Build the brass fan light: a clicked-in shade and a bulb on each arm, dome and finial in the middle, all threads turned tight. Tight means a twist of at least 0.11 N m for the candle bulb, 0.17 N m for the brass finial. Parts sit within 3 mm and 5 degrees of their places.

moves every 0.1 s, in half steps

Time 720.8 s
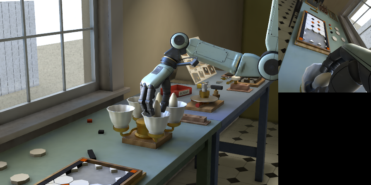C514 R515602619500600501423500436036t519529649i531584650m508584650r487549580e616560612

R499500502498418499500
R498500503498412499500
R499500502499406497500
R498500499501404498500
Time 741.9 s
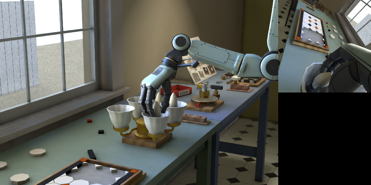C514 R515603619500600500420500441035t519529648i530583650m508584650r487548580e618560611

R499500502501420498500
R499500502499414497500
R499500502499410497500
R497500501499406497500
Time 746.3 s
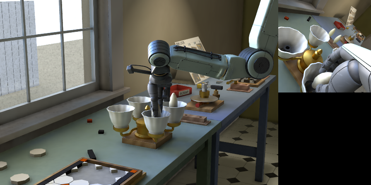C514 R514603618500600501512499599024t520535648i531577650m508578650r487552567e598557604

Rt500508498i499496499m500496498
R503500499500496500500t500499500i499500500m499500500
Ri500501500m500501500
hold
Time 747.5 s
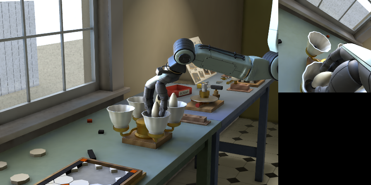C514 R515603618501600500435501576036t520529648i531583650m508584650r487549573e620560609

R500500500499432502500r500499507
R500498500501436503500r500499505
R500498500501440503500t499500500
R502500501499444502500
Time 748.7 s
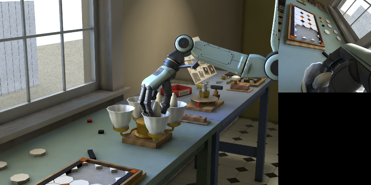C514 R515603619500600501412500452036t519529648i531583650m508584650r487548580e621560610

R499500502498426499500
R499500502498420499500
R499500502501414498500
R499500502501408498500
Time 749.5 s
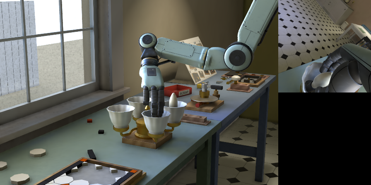C514 R514603619500600499507500400036t519529648i531583650m508584650r487548580e589553622

R503500499501498498500
R503500499
hold
hold
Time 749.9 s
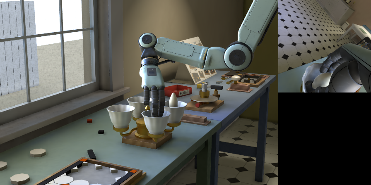C514 R515603619500600500507500400036t519529648i531583650m508584650r487548580e588553622

Rt500503500i500496500m500496500
R500500500500502500500t500504500i500495500m500495500
R500500500500504500500t500504500i500495500m500495500
R500500500500504500500t500504500i500495500m500494500
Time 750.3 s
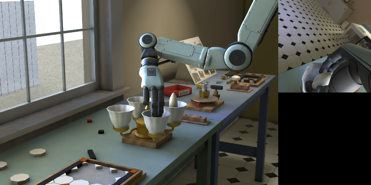C514 R514603619500600500505500400028t519532649i531579650m508579650r487548580e588553622

R500500500500508500500t501507499i499496499m500496499
R500500500500520500500t503525492i498488496m500488495r500501497
R502500501502552501500t505541482i497480492m499481490r500500496
R502500501502582501500t505541482i497479492m499481490
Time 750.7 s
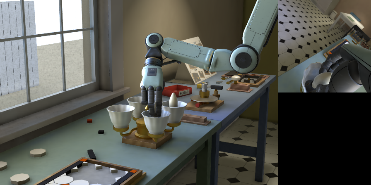C514 R514603619500600500477501403023t519535648i531577650m508577650r487548576e594555620

R503500499500592500500i497478492m499479490r500500497
R501500498500590500500t505538484i497479493m499479491r500500497
R501500498502586501500t505536485i497480493m499480491r500500497
R501500498502580501500t505533487i497482494m500482492r500501497
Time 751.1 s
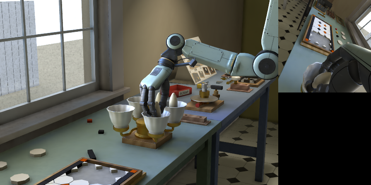C514 R515603619501600500421501438023t518535648i531577650m507578650r487548573e612559614

R501500498502574501500t504528490i497485495m500485493r500501497
R501500498502570501500t504525492i497487496m500486494r500501497
R501500498502564501500t504523493i498488497m500487495r500501497
R500500500502560501500t504522493m500488495
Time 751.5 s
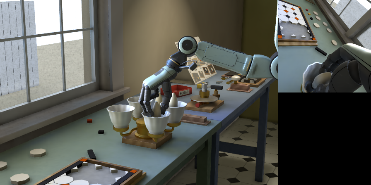C514 R515603619500600500401500485023t519535648i531577650m508578650r487550569e625560609

R500500500502558501500t503521493r500501498
R501500498502556501500i497489496r500502499
R501500498500554500500t503524493i497487496m499487495
R501500498500554500500t503525492
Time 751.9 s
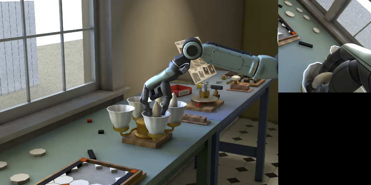C514 R515603619500600499404500527023t519535648i531577650m507577650r487552567e630560609

R501500498501554498500t504528490i498485495m500485494
R500500500501556498500
R500500500501560498500
R501500498500564500500t505527491
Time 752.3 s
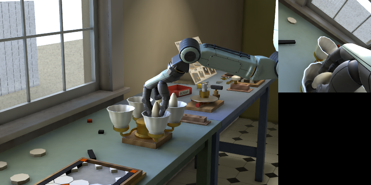C514 R515603619500600500424500565023t518535648i532576650m508578650r487552567e626560610

R500500500500570500500
R500500500501570498500
R500500500499564497500t508526492i497488496m499486494
R500500500498560499500t511524492
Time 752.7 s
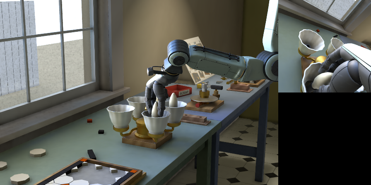C514 R514603618500600500465500594022t512535647i532575649m508578650r487552567e615560608

R500500500498558499500t514523493i497490497
R499502497501558498500t514522494m499488495
R498502496499556497500t515522494
R495502497498546499500
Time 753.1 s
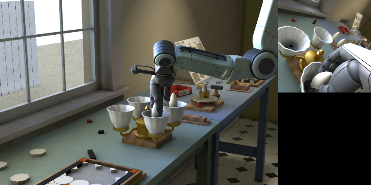C514 R515603619500600501506499600020t512537647i532577650m508574649r487552567e602558605

R494502498498524499500t516520494i496487496m500492496
Rt517518495m500493497
Rt518517495m500494498
Rt518518495
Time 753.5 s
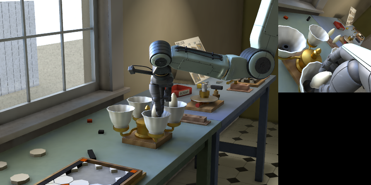C514 R516603619501600501512499599019t512537647i531578650m508574649r487552567e599557604

Rt510510498i498492498m500497499
R489502498499498502500t501501500i500499500m500500499
Rt500499500i500501500m500501500
R491502499497496501500m500501500
Rt502499500m500501500
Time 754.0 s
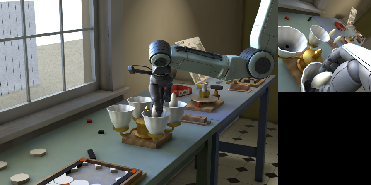C514 R515603619501600501511499599024t511535647i531580650m508576649r487552567e599557604

R496500499499496502500i500501500
R496484499499488502500t502496500i500504500m500504500
R497452498500476500500t505491500i500508499m500510500r500498505
R500426507500464500500t506490501i500507500m500513501r500497508
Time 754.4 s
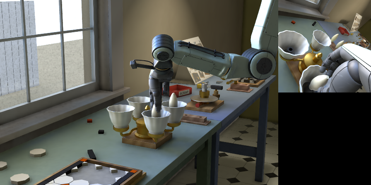C514 R514596618500600501498499600037t515528647i531585650m508584649r487551571e601557605

R506416521498452499500t505494501m500507501r500497508
R512428544498444499500r500499506
R516456573500442500500i499500500r500500504
R520482590500446500500t501500500
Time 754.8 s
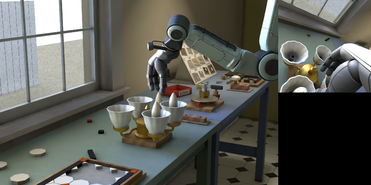C514 R517584630501600500458501591045t519524648i531588650m508588650r487549579e610559608

R520500590501450503500
R518508582501452503500
R517512576502456501500
R516512573502458501500r500499501
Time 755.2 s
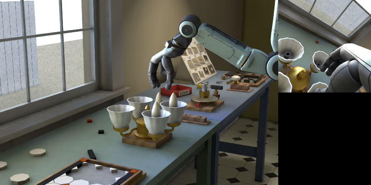C514 R521585648501600500430501571045t519524648i530588650m508588650r487549579e621560610

R516514573502458501500
R515514575502458501500
R516516573500460500500
R516514573500460500500
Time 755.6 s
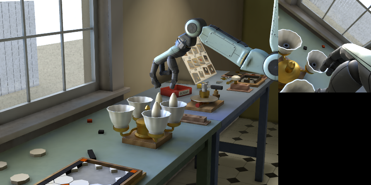C514 R525588664501600499411501545045t519524648i530588650m508588650r487548580e622560610

R515514575502458501500
R516516578502456501500
R520514583500452500500
R519514587500450500500
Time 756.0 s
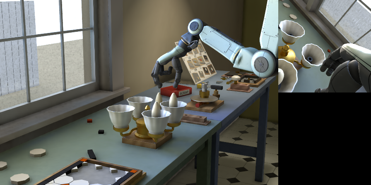C514 R529591681500600500401500512045t519524648i530588650m508588650r487548580e615559619

R518516591500448500500
R520518593500446500500
R520518590503450499500
R518518584503454499500
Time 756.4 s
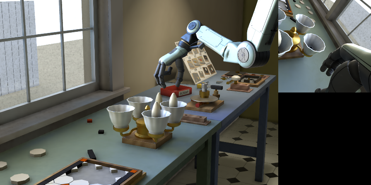C514 R533596701500600500404500473045t519524648i530588650m508588650r487548580e605554639

R517518576500456500500
R515520565500460500500
R513524557501464498500
R509530544501468498500
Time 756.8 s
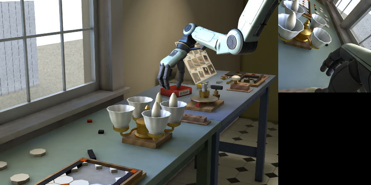C514 R536601715500600500416500446045t519524648i530588650m508588650r487548580e599544658

R506538528501474498500
R504532515503484499500
R502514504
R500502500500498500500
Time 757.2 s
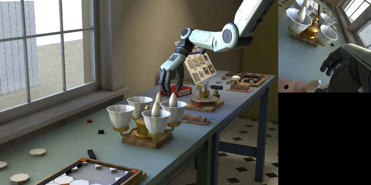C514 R537606718500600500422500437045t519524648i530588650m508588650r487548580e596539665

R501500498500500500500
hold
hold
R497522501
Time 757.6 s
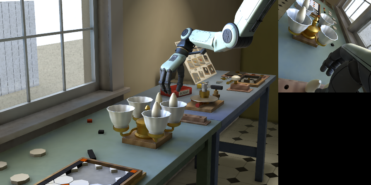C514 R537607718500600500422500437045t519524648i530588650m508588650r487548580e596539665

R498544499
R500552500
R500550500
R500540500
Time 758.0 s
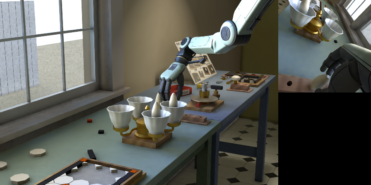C514 R537618718500600500422500437045t519524648i530588650m508588650r487548580e594537667

R500528500
R501514498
hold
hold
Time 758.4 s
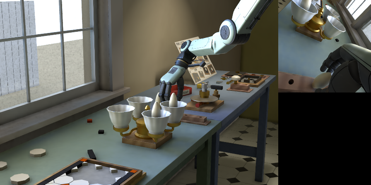C514 R537620718500600500422500437045t519524648i530588650m508588650r487548580e594536668

hold
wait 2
R500502500t500503500i500496500m500497500
Rt500506500i500493500m500493500
R499502502t500509500i500490500m500490500
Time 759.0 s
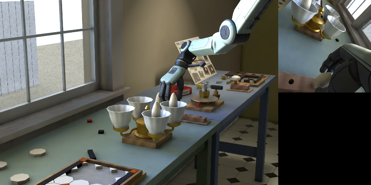C514 R537621718500600500422500437035t519529648i530583650m508583650r487548580e594536669

Rt500509500i500494500m500495500
Rt500503500i500495500m500495500
Rt501506499i500495499m500496499r500500499
Rt502523493i498486496m500487495r500500497
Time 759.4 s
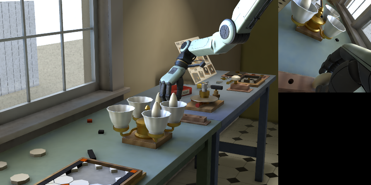C514 R537621718500600500422500437026t519533649i531578650m508578650r487548579e594536669

R501498498t505539484i497480492m499482491r500500496
R500488500t504535486i498482493m499484492r500500496
R500474500t504533488i498482494m499483493r500500496
R500454500t503530489i498483495m500484494r500500497
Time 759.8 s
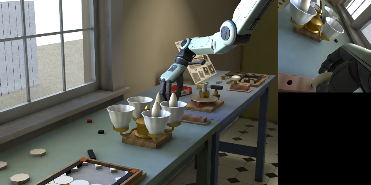C514 R537617718500600500422500437023t520535648i532577650m507577649r487548574e594537668

R501444498t503527491i497485496m500485495r500500497
R501462498t502523493i497487496m500488496r500501497
Rt501518495i498489497m500490496r500501497
Rt501514496i498491497m500492497r500501497
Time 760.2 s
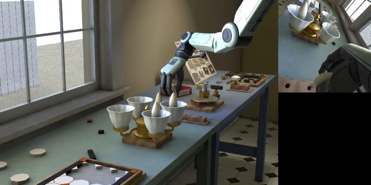C514 R537610718500600501422500437024t520534648i531577650m508577650r487549570e595539665

Rt501512497i499493498m500493498r500501498
R497496498500498500500t501510498i499494498m500495498r500501498
R483478479500488500500m500494498r500502499
R468460457500478500500t501512497
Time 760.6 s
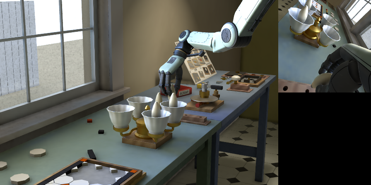C514 R534607715500600500426500433025t519533649i531576650m508577650r487551568e594539665

R457450442500470500500t501514497i498493499
R449446435499466502500t501515496i498493498
R446444433499464502500m500493497
R447446431500464500500t501513497m500494498
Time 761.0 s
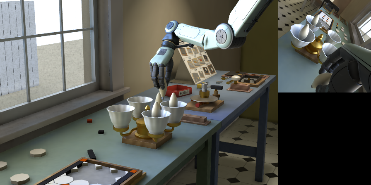C514 R523595701499600501446500416025t519533649i531577650m508577650r487551568e588539660

R445446430498464499500
R444446429497468501500t501514496
R442450428497480501500
R442460428499490502500
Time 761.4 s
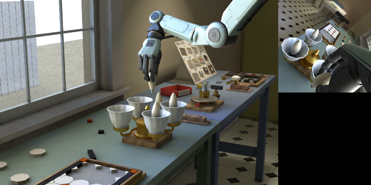C514 R511584686499600501463500407025t519533648i531577650m508577650r487551568e579537656

R444478429499486502500t501515496i499492498m500493497
R450498434498476499500t502517496i499491498m500492497
R463516451498468499500
R475530469499466502500
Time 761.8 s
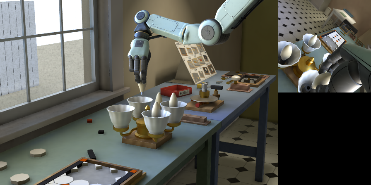C514 R501585673499600500482500402024t520533648i531576650m508577650r487551568e570534652

R485540483499464502500t501515496
R491544489499466502500t501514497i498492498m500493498
R496546492499474502500t501512497i498493498m500494498
R498544496502484501500t501511497i499494498
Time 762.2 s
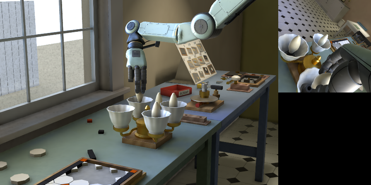C514 R499595671499600499504499400025t520533649i531576650m508577650r487551568e563529652

R498526499502492501500t501510497m500495498
Rt501510498i499495498m500496498
R502500501t501513497i499494498m500495498
Rt501517496i498492498m500493497
